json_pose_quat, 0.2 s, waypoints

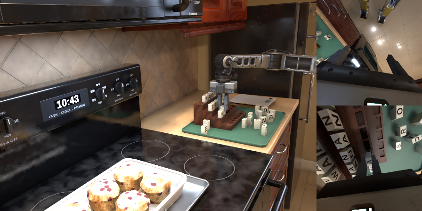R 450 -453 86, 0 0 -100, -66 75 0, 15. L 280 -12 276, 0 0 -100, 0 100 0, 110. Camera 1006 612 470, -22 -93 -29, -97 25 -6
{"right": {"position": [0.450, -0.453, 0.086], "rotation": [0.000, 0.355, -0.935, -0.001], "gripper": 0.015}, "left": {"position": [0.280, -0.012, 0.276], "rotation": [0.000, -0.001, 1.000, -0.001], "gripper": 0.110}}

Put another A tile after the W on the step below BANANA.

{"right": {"position": [0.450, -0.453, 0.077], "rotation": [0.000, 0.355, -0.935, 0.000], "gripper": 0.000}, "left": {"position": [0.280, -0.011, 0.276], "rotation": [0.000, -0.002, 1.000, -0.001]}}
